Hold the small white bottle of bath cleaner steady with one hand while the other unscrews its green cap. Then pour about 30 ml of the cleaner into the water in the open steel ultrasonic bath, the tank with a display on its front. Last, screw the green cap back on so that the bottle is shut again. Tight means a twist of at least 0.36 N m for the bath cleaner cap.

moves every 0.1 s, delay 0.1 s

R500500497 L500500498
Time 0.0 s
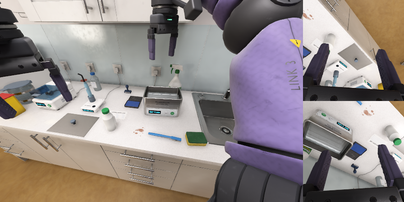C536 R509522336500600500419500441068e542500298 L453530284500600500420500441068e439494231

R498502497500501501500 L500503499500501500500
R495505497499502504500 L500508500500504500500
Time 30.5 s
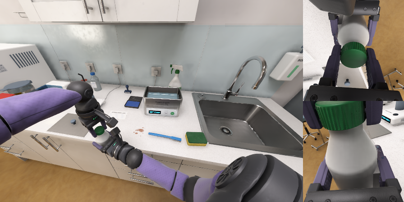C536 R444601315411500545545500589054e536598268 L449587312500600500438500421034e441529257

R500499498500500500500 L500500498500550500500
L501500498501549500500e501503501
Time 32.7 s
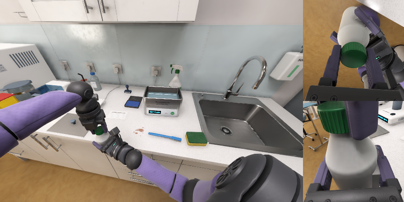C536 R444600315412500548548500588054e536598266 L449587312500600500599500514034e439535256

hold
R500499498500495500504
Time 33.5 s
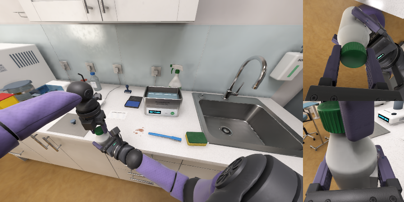C536 R444600315411500546546500589055e536598267 L449587312500600500600500505034e439536256

L501499497500503500516
hold
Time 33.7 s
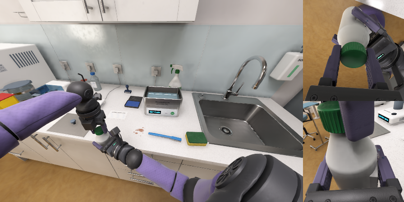C536 R444600315411500546546500589055e536598267 L449587312500600500600500505034e439536256

hold
hold
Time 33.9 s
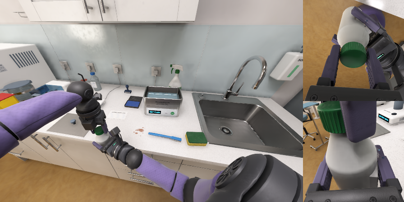C536 R444600315411500545545501589055e536598267 L450587312500600500600500504044e439535256

hold
hold
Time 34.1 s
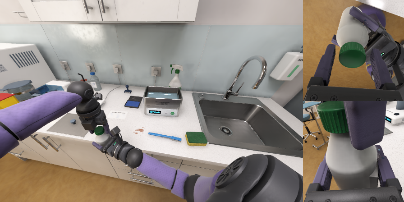C536 R444600315410500544544500590055e537597269 L450587312500600500600500503050e439535256

L500496497
R500499498500501500500 L500491497
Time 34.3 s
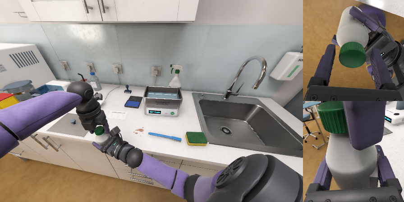C536 R444600315410500544544500590055e537597269 L450587312500600500600500502050e439535256

R500499502 L500484495
R498499508 L501477490
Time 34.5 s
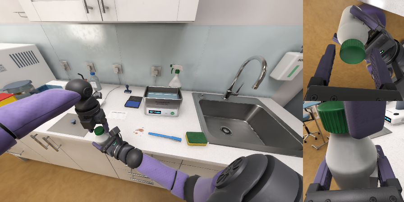C536 R444600315410500545545500590055e537597268 L450585312500600500600500502050e439535256

R496500517 L503475483e489484490
R495502526 L504478475e484481485
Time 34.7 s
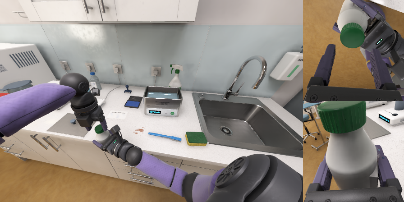C536 R443600318410500545545501590055e536597270 L450579309500600500600500502050e438532255

R494502532 L505481469e481485482
R493502534 L505482467
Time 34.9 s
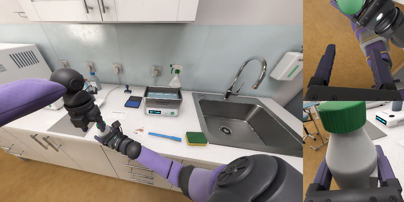C536 R441601324410500544544501590055e534595274 L451575304500600500600500502050e434527251

R492502535 L504484472
R493502535 L503488479
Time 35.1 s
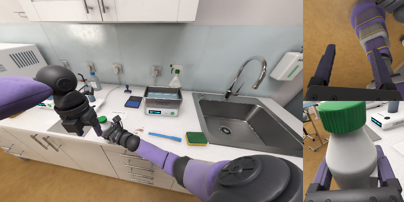C536 R439602332410500544544501590055e530593280 L452571297500600500600500502050e430525247

R494502533 L502493487
R495503528 L502497493
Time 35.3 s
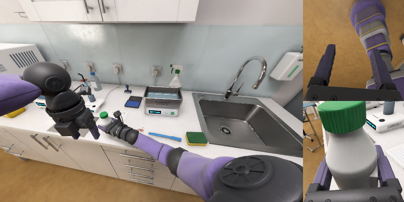C536 R438603340410500544544500590055e526589286 L453569294500600500600500502050e428523244

R497504520 L501499497
R498504512
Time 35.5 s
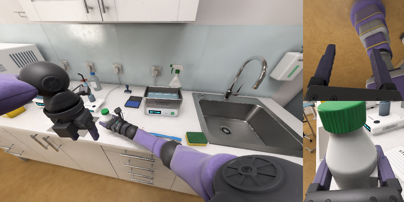C536 R436604346410500544544500590055e520584289 L453568293500600500600500502050e427523243

R499504505
R500502501
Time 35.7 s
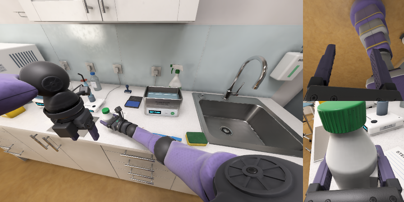C536 R436606349410500544544501590055e515581291 L453568293500600500600500502050e427523243

R501499499
R502499497
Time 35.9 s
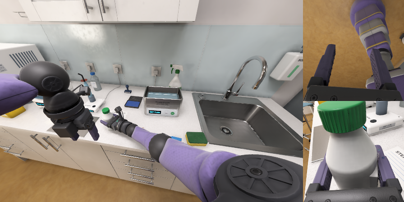C536 R435606350410500544544501590055e510578292 L453568293500600500600500502050e427523243

R503499497
hold
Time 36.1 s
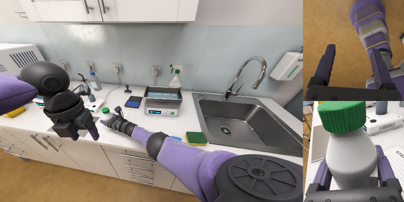C536 R435606350410500544544500590055e508576292 L453569293500600500600500502050e427523244

hold
hold
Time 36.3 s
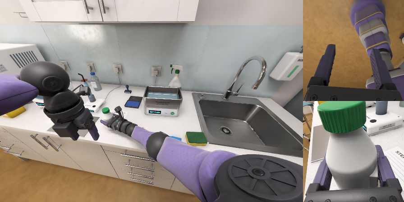C536 R435606350410500544544500590055e508576292 L453569293500600500600500502050e427523244

hold
L501500500
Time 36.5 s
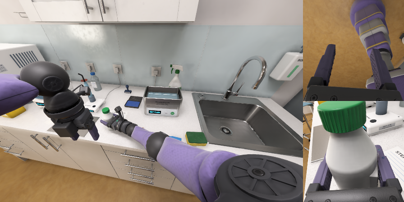C536 R435606350410500544545500590055e508576292 L453569293500600500600500502050e427523244

L501500501
L501499500
